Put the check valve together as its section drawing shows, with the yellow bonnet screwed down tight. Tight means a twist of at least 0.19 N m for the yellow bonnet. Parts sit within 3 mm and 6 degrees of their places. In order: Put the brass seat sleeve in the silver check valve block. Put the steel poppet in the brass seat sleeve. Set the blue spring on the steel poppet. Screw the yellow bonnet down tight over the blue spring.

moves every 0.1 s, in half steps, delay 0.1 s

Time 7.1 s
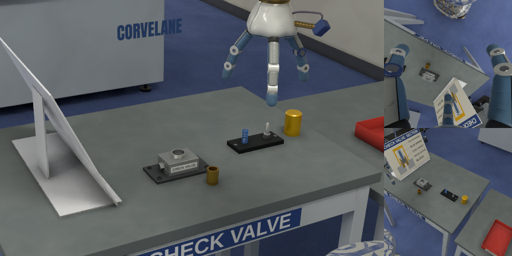C525 R538601520500600499413499451142t500418647i571541647m429541647e604544473

hold
B503500500
B511499500
B520497500
B529496500
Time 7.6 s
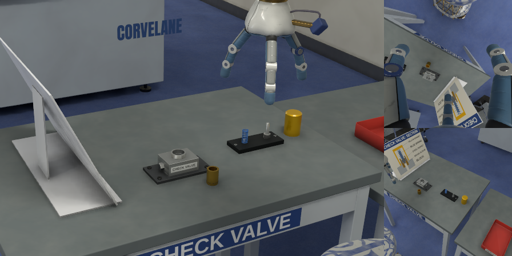C525 R536601524500600499413499451142t500418647i571541647m429541647e602544477

B535495500
B538495500
B539495500
B536495501
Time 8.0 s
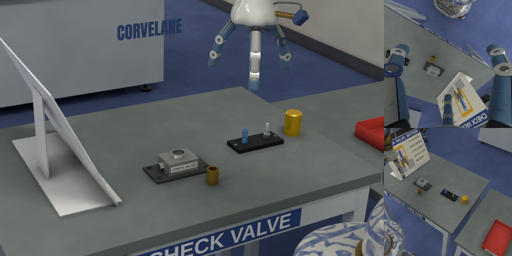C525 R530601540500600499413499451142t500418647i571541647m429541647e596544493

B531496501
B523497500
B513499500
hold
